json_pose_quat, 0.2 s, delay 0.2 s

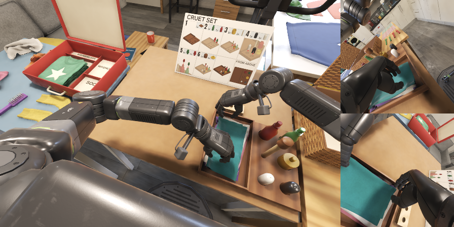R 474 -78 86, -1 -15 -99, 3 99 -15, 24, tips 15 27 124, 21 66 125, 4 66 125, -13 66 122, -27 69 109. L 284 -67 86, -1 -16 -99, 2 99 -16, 24, tips 15 -27 125, 21 -66 126, 4 -66 125, -13 -66 122, -28 -69 110. Base. Head 20 54. Camera 81 25 608, 51 20 -84, 34 -94 -2
{"right": {"position": [0.474, -0.078, 0.086], "rotation": [0.001, -0.014, -0.997, 0.076], "gripper": 0.024, "thumb": [0.015, 0.027, 0.124], "index": [0.021, 0.066, 0.125], "middle": [0.004, 0.066, 0.125], "ring": [-0.013, 0.066, 0.122], "little": [-0.027, 0.069, 0.109]}, "left": {"position": [0.284, -0.067, 0.086], "rotation": [0.002, -0.013, -0.997, 0.078], "gripper": 0.024, "thumb": [0.015, -0.027, 0.125], "index": [0.021, -0.066, 0.126], "middle": [0.004, -0.066, 0.125], "ring": [-0.013, -0.066, 0.122], "little": [-0.028, -0.069, 0.110]}, "base": [0.000, 0.000, 0.000], "head": [0.351, 0.948]}

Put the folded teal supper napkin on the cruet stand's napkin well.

{"right": {"position": [0.473, -0.063, 0.111], "rotation": [0.002, -0.014, -0.998, 0.063], "thumb": [0.015, 0.028, 0.124], "little": [-0.027, 0.068, 0.109]}, "left": {"position": [0.280, -0.036, 0.121], "rotation": [0.002, -0.016, -0.998, 0.058], "thumb": [0.015, -0.028, 0.125], "index": [0.021, -0.065, 0.126]}, "head": [0.348, 0.948]}
